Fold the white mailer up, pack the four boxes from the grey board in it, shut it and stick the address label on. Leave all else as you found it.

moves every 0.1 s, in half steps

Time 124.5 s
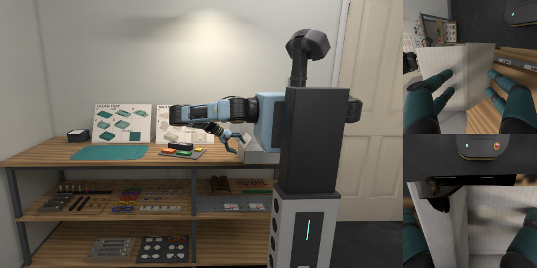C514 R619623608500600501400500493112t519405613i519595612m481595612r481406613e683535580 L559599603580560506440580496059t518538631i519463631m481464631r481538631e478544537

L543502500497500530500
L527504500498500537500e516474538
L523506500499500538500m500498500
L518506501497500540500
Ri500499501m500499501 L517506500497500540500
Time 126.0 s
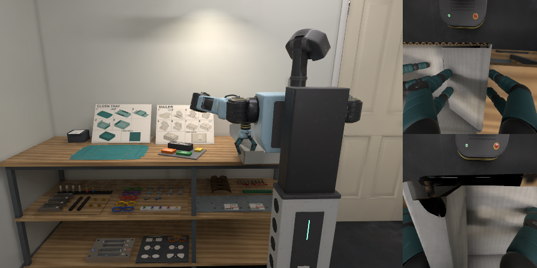C514 R619623608499600501400499493112t519405613i519594613m481594613r481406613e683535580 L568607604505600500400505493060t518538631i519462631m481461631r481538631e503532568

L503502500
hold
Lm500501500
Lt500495500m500501500r500495500
Ri500498501 L500502500m500500499
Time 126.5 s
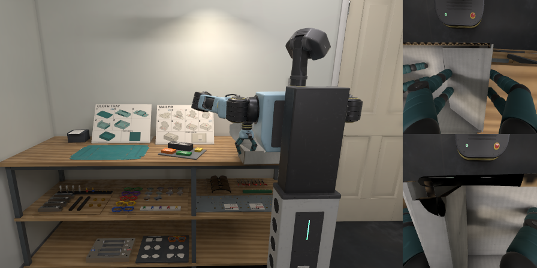C514 R619623608500600501400500493112t519405613i519595612m481594613r481406613e683535580 L568607604501600501400501493060t518538631i519462631m481461631r481537631e504531569

L497504500t500495500m500499500r500495500
Rm500501499 L493506500t500495500m500499500r500495500
L493506500t500495500m500501500r500495500
L493506500t500495500i500500499m500501500r500495500
L493506500t500495500i500500499m500501500r500495500
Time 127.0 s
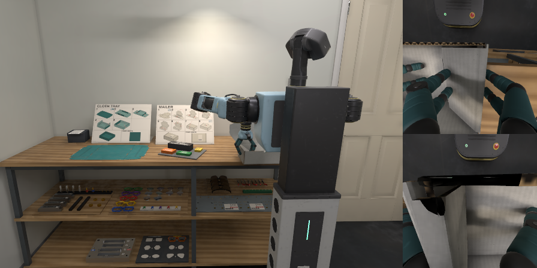C514 R619623608499600500400499493112t519405613i519593614m481594613r481406613e683535580 L567608604501600501400501493054t518529631i519459631m481459631r481529631e503532568

Ri500500499 L491506502t500495500i500500499r500495500
Ri500501499 L491506502498500501500t500495500i500501500m500501500r500495500
L493506500t500495500m500501500r500495500
L493506500t500495500i500501501m500501500r500495500
L493506500t500495500m500501500r500495500
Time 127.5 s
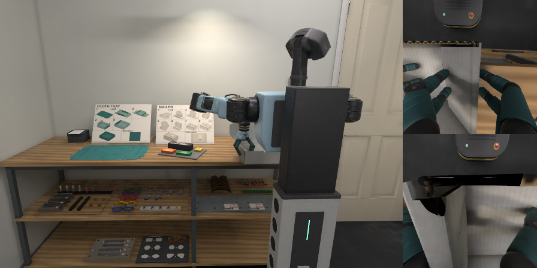C514 R619623608500600501400500493112t519405613i519594613m481595612r481406613e683535580 L565609604501600500400501493048t518521631i519457631m481457631r481522631e501532567

L493506500t500495500i500501500r500495500
L493506500t500495500i500501500m500501500r500495500
L493506500t500495500i500501500r500495500
Lt500495500i500501500r500495500
Lt500495500i500501500m500501500r500495500
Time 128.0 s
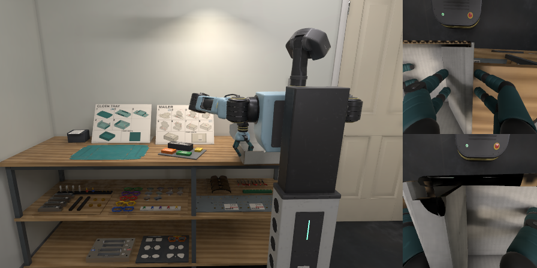C514 R619623608500600501400500493112t519405613i519594613m481595612r481406613e683535580 L563611604501600500400501493042t518514631i519455631m481456631r481515631e500533566

L500500500t500495500i500501500r500495500
Lt500495500i500501500r500495500
Lt500495500r500495500
Rm500499500 Lt500499500i500501500r500495500
Lr500495500
Lt500493497i500510501m500511501r500492497
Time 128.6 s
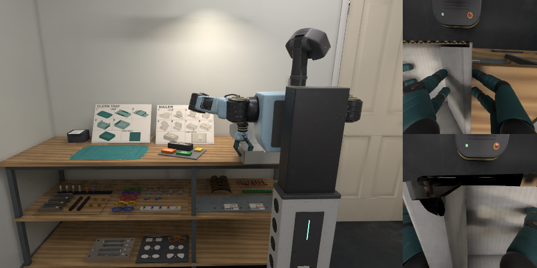C514 R619623608499600501400500493112t519405613i519594613m481593614r481406613e683535580 L563611604501600500400501493040t518510632i519454631m481454631r481509632e500533566

Rm500501499 Lt500482491i500530497m500530497r500477487
Ri500501499 Lt500473483i500547488m500547488r500465473
Lt500474482i500545485m500545485r500464470
Rm500502498 Lt500477484i500534488m500535487
Lt500480486i500526490m500527489r500471475
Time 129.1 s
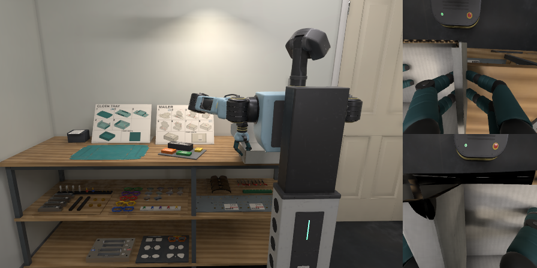C514 R620623608498600501400498493112t519405612i519595612m481594613r481405612e684535580 L562611604500600500400500493003t518498626i519479629m481480629r481498626e500533566

Rt500501501 Lt500478488i500525490m500525490r500469476
Lt500491497i500516496m500516495r500482490
Lt500526510i500484505m500485505r500518509
Rt500502501 Lt500571502i500451499m500451499r500564505
Rr500501501 Lt500589488i500431486m500431486r500592487
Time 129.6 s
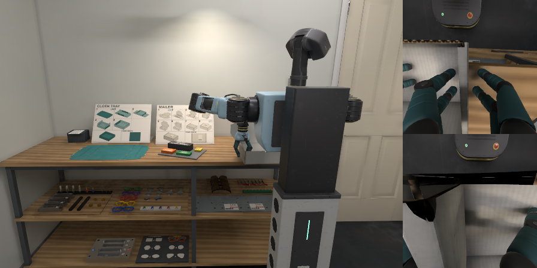C514 R620623608499600500400499493112t519405613i519595612m481595613r481405612e684535580 L563611604500600500400500493068t518539637i519455634m481456634r481528637e500533566

Lt500571478i500444484m500443484
Li500464481m500463481
Ri500499501 Lt500514488i500483487m500483487r500521484
Lr500509492
Rt500499498 L500502500t500503497
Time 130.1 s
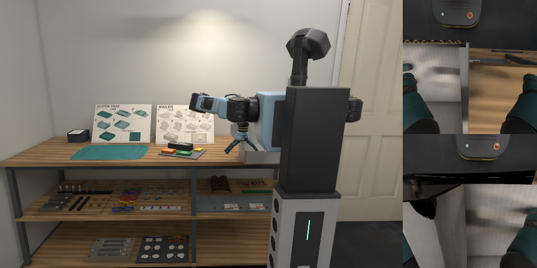C514 R620623608500600500400500493112t519407614i519596612m481595612r481405613e683535580 L563611604500600500400500493112t518591616i519406614m481408615r481593614e500533566

Rt500498498 L506516501
L510532500m500497498
Rt500497497i500498502m500499501 L514544499
Rt500497497i500497502 L516546498
L512542499
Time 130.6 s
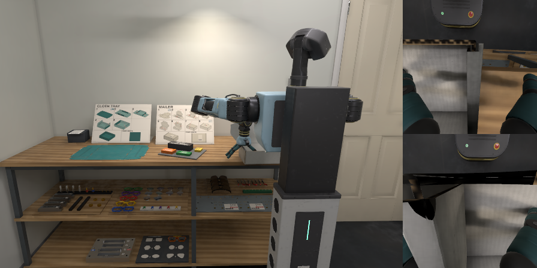C514 R620623608499600500400499493112t519407614i519595612m481595612r481405613e683535580 L565617604500600500400500493112t518591616i519406613m481405613r481594613e503536568

Ri500497502 L506538501
L503534500e509508506
L502532499e509506506
Rt500498497 L499528498e504510502
hold
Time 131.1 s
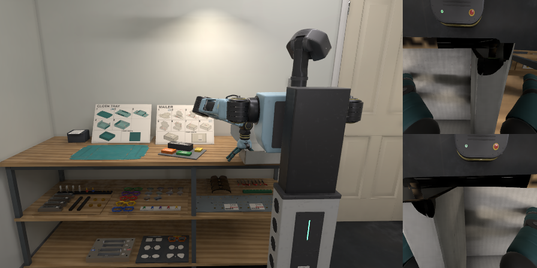C514 R620623608499600500400499493112t518407614i519594613m481595612r481405612e684536580 L566622604500600501400501493112t518591616i519406613m481405613r481594613e505538569

Rt500497497i500499501m500498502
hold
Rt501496496i500499501r500502502
Rr500502501
R503508498t501497497 L493518498
R503502500m500497503 L487510500
R490500510 L474510512
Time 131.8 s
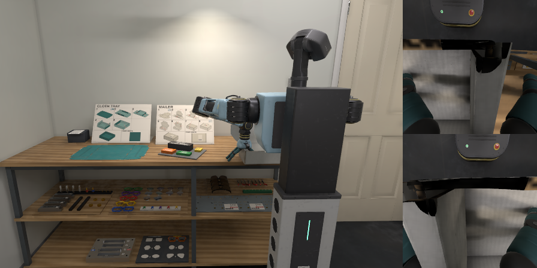C514 R620623608500600500400500493112t519405612i519595612m481596612r481407614e683536580 L566622604500600500400500493112t518591616i519406613m481405613r481594613e504538569

R474502525500502500500t500501501m500496503r500499499 L462510529500502500500
R459502536t499502502r500498498 L450510543
R454502542500502500500r500497497 L443510548
R452504543500502500500i500498502r500497497 L443510548498502497500
R454504542r500496497 L446510548
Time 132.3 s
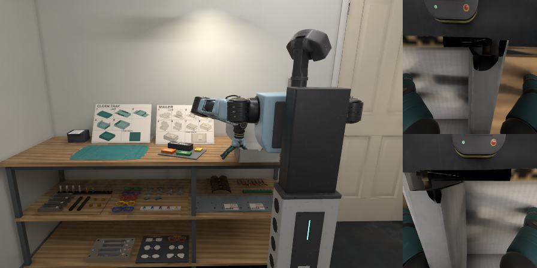C514 R612622615499600500400499494112t518405612i519594613m481593614r481408615e675538583 L557622612499600501400499495112t518591616i519405613m481405613r481594613e502538568

R454504542500504500500r500495496 L446510548499502496500
R456504541m500501500 L448510547500502497500
R469504528m500501499r500501500 L460510533
R484504515
Ri500499501 L489510506
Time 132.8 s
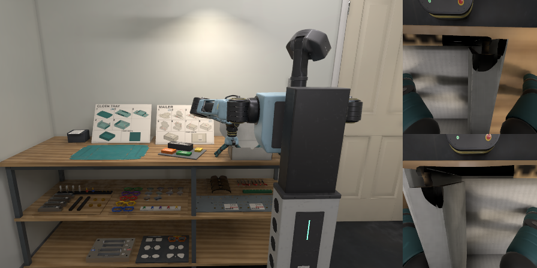C514 R604623622499600500400499496112t518405612i519594613m481594613r481406613e664541584 L549622620499600501400499496112t518591616i519405613m481405613r481594613e502538567

Rm500499500
Rm500499500r500497498
R500500500t500506504i500494504m500494503r500505503 L494508499t500497502i500505504m500506504r500495504
R500466500t500514509i500486508m500486508r500513508 L494484499t500487508i500514509m500514509r500487508e497488500
R501426502m500486509r500512508 L496456501t500487508
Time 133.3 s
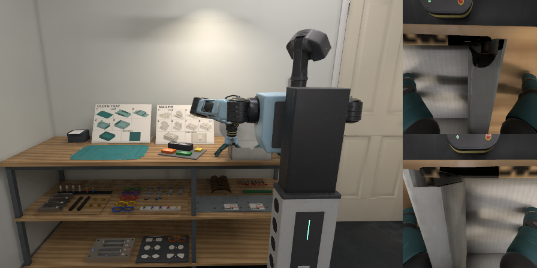C514 R604621622499600500400499496112t518412617i519589617m481588618r481412617e665540584 L548621620499600501400499496112t518587618i519409615m481409616r481590617e501538567

R503394498t500513508i500487508m500487508r500512507 L499430498t500488508i500513509m500512508r500490506
R510382493t500512508i500487508m500487508r500511507e525440496 L502416496t500489507i500512508m500512508r500489507e492480496
R530388483502500503500t500512508i500489508m500488508r500510507e546440491 L502414493t500488507i500512507m500511507r500489507e488466491
R553404478505500504500t500511507i500490507m500489507r500512508 L503416490500496500500t500487505i500514508m500514508r500488507e492460493
R580428470508500507500t500512504i500490505m500490504r500513505 L506422485502490499500t500488503i500513505m500514505r500487506
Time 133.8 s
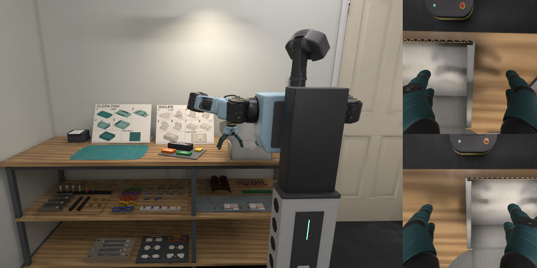C514 R608598621498600502400498496112t518430629i519571628m481570629r481428628e674527583 L548604620500600501400500495112t518568630i519428627m481427627r481573627e498530564

R598448464508500511500t500513502i500488503m500488502r500514503 L510428477502484499500t500489501i500511503m500513503r500488504
R609464459508498511500t500512500i500487501m500489501r500514501 L512442469503478500500t500487501i500510502m500511502r500489503
R612470456508498511500t500511500i500487500m500487500r500512500 L512454463504474499500t500488500i500514501m500514501r500487501
R613472458510498510500t500511500i500489500m500488500r500512500e617500413 L513468460504472499500t500489500i500513500m500513500r500487500
R612474456510500510500t500512500i500489500m500488500r500512500e609502401 L514476462504472499500t500496500i500512500m500512500r500488500
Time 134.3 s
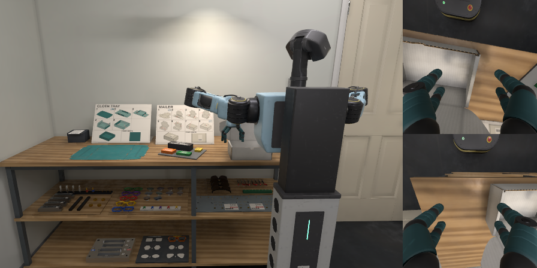C514 R631589613489599510401489495089t518449631i519554631m481553631r481447631e702524569 L550592614500600504402501479087t518549631i519446631m481447631r481556631e494525560

R612474456510500510500t500512500i500488500m500488500r500512500 L514480462504472499500t500498500i500502500m500503500r500497500
R608476457508498511500t500510500i500488500m500488500r500512500 L514480465504474499500t500486500i500518501m500518501r500482501
R576482468506498508500t500505500i500490500m500495500r500505500 L508486474502482499500t500498500i500504500m500504500r500496500
R540492483t500503500i500495500m500495500r500505500 Lt500487500i500522499m500521499r500478500
Rt500502500m500497500r500503500 L499500496t500506500i500496499m500495499r500503499
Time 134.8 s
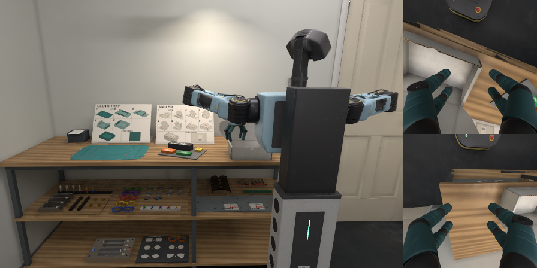C514 R650584606481597517402482493063t518461631i519540631m481541631r481459631e719527548 L553588608500600507407502463066t518541631i519458632m481459632r481543632e492523558

Rt500509499i500490499m500487499r500513499 L497502500500500500500
Rt500503500i500495500m500496500r500504500
Rt500498500i500500499m500501500r500499500
Ri500504500
L500498497
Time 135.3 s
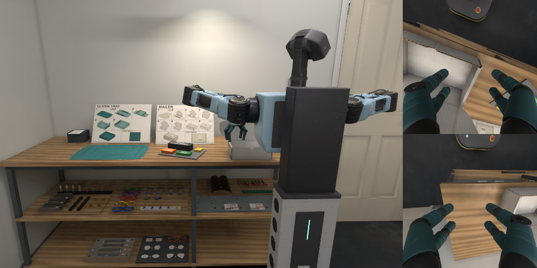C514 R651584606482597516402483493057t518463631i519536631m481536631r481464631e719527548 L553588608500600507407502463074t518546631i519455631m481455631r481545631e492523558

L500498497
L499496496
R500498497
hold
hold
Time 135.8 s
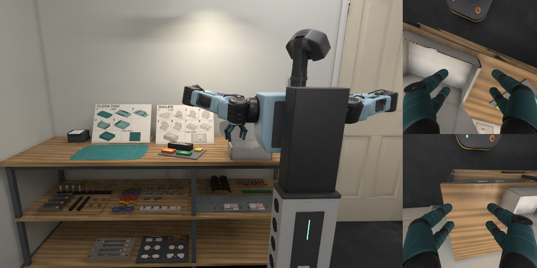C514 R651584606482597516402483493060t518462631i519538631m481538631r481462631e719527548 L553588607500600507407502463075t518546631i519455631m481455631r481545631e492523558

hold
hold
B503506500
B508518500
B514532499
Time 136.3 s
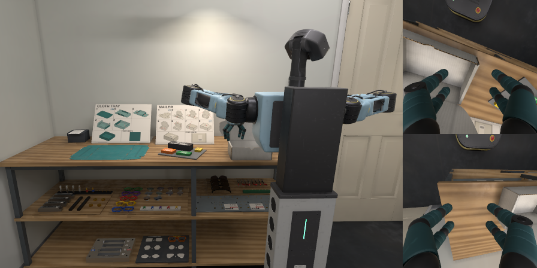C514 R647584608481597517402482493060t518462631i519538631m481538631r481462631e716527549 L549587609499600507407502463075t518546631i519455631m481455631r481545631e488523560

B517541499
L488504501 B517541499
B514532499
B507516500
hold
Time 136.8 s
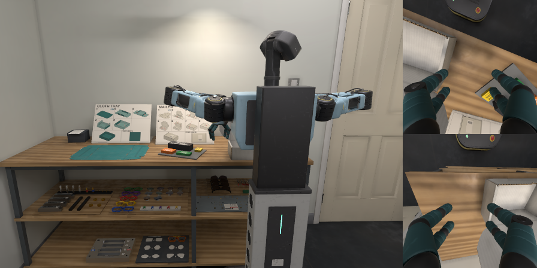C514 R628584615482597516402483493060t518462631i519538631m481538631r481462631e698527555 L530589616500600507407503463075t518546631i519455631m481455631r481545631e471523567

hold
hold
hold
hold
hold
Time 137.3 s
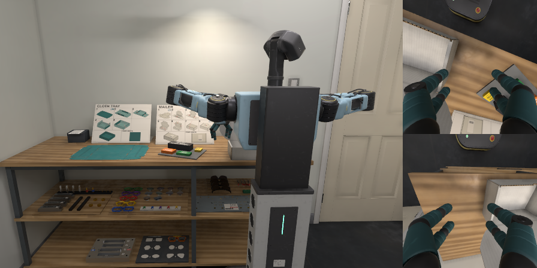C514 R630584614482597516402483493060t518462631i519538631m481538631r481462631e699527556 L532588616500600507407502463075t518546631i519455631m481455631r481545631e471523566

hold
hold
hold
hold
hold
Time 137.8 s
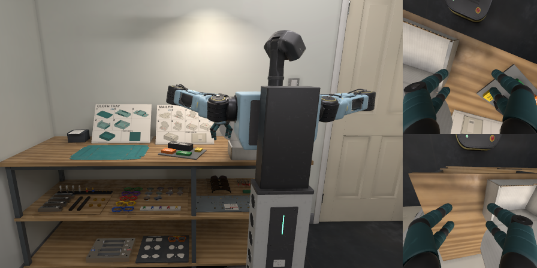C514 R630584614482597516402483493060t518462631i519538631m481538631r481462631e699527555 L532588615500600507407502463075t518546631i519455631m481454631r481545631e471523566

L462500519502486496500
L426498541502472493500
L399500555504464492500
L392502559504462492500
L392506559506460491500
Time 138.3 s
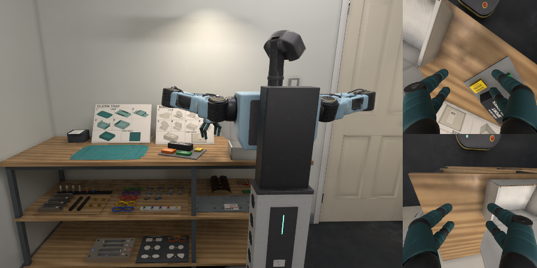C514 R630584614482597516402483493060t518462631i519538631m481538631r481462631e699527555 L515588625503600509418508443075t518546631i519455631m481454631r481545631e466525561

L393508560506460491500e484510482
L394510559505460494500e490504487
L394510559505460494500
L394512559505462494500
L394510559507462492500
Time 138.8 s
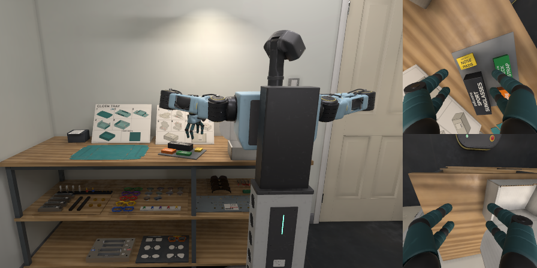C514 R630584614482597516402483493060t518462631i519538631m481538631r481462631e699527555 L491591639507599513440515422075t518546631i519455631m481454631r481546631e464528558

L394512559507460492500
L398516557507460492500
L411536551505466494500
L428550541505472496500
L456542525
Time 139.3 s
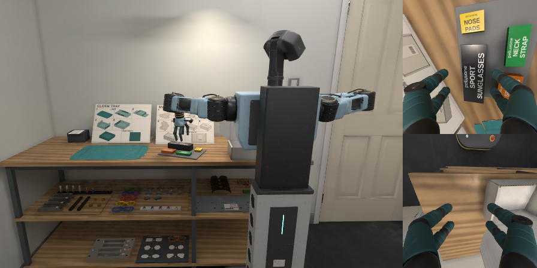C514 R630584614482597516402483493060t518462631i519538631m481538631r481462631e699527555 L470598650509598518463520409075t518546631i519455631m481454631r481546631e467532563

hold
hold
hold
hold
L502500499
hold
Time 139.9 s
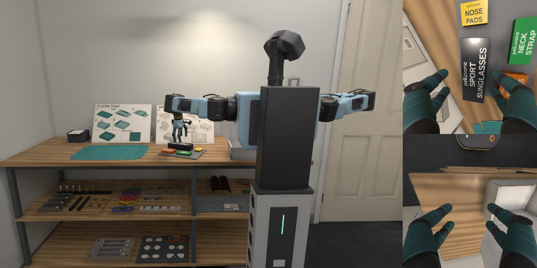C514 R630584614482597516402483493060t518462631i519538631m481538631r481462631e699527555 L469600651508598519464521409075t518546631i519455631m481454631r481546631e468534564

L500518497
L499548498
L499566498e514524512
L499562498e514522512
L499540498e510512507
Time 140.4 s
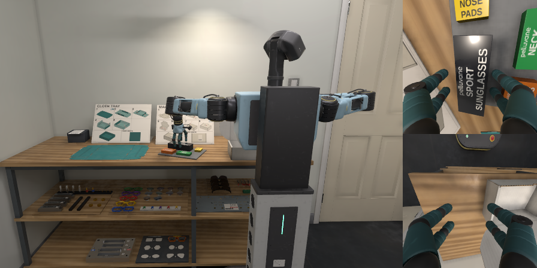C514 R630584614482597516402483493060t518462631i519538631m481538631r481462631e699527555 L469610651508598519464520409075t518546631i519455631m481454631r481546631e470537566

L500520497
hold
hold
hold
Lt500496500i500505500m500505500r500495500
hold
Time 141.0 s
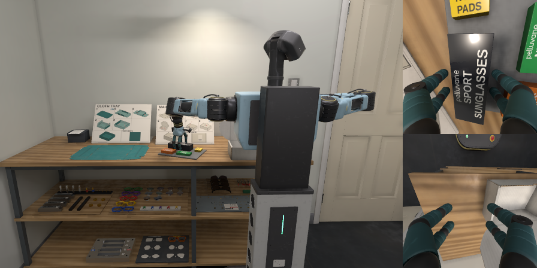C514 R630584614482597516402483493060t518462631i519538631m481538631r481462631e699527555 L469612651507598519464521409074t518545631i519455631m481455631r481545631e470538566

Li500505500m500505500r500495500
Lt500496500i500505500m500505500r500495500
Lt500496500i500505500m500505500r500495500
Lt500496500i500505500m500505500r500495500
L500498497t500496500i500505500m500505500r500495500
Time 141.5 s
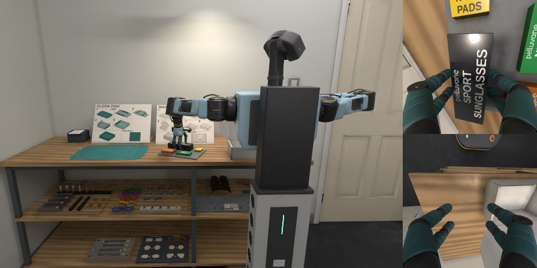C514 R630584614482597516402483493060t518462631i519538631m481538631r481462631e699527555 L469612651507598519464521409060t518539631i519462631m481462631r481538631e470538566

Lt500495500i500505500m500505500r500495500
Li500501500m500501500r500499500
Lt500498500i500504500m500504500r500496500
Lt500494499i500511499m500511499r500489499
Lt500490498i500518497m500518497r500482497
Lt500489498i500518497m500518497r500482497
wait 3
L500496497
L500484497
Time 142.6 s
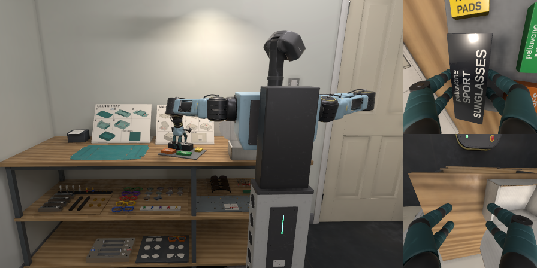C514 R630584614482597516402483493060t518462631i519538631m481538631r481462631e699527555 L469612651507598519464521409053t518535631i519466631m481466631r481535631e470538566

L502466496
L506432495500498500500
L517408490
L545410474500494500500
L578432457500492500500
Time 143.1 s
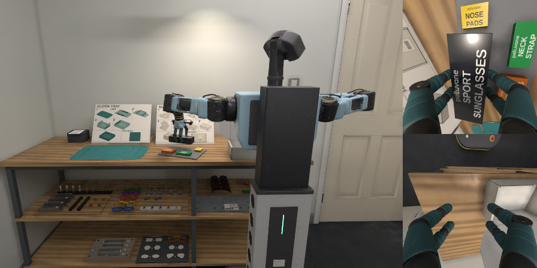C514 R630584614482597516402483493060t518462631i519538631m481538631r481462631e699527555 L472598649507598520466521408053t518535631i519466631m481466631r481535631e467532562

L599460446500490500500
L610478440499490498500e482478473
L613486438499488498500
L615488437499488498500
L614490435499488498500
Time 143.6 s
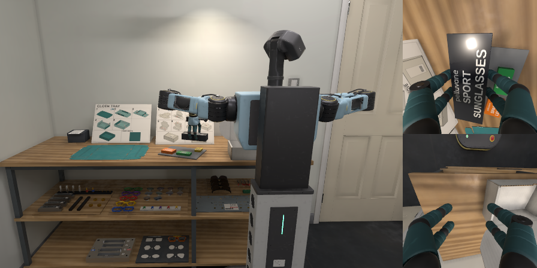C514 R630584614482597516402483493060t518462631i519538631m481538631r481462631e699527556 L495592637505598521474521406053t518535631i519466631m481466631r481535631e462528556

L613490438499488498500
L614490439499490498500
L616490441499490498500e520488527
L620492450499488498500e534486542
L621492462499488498500e548482554
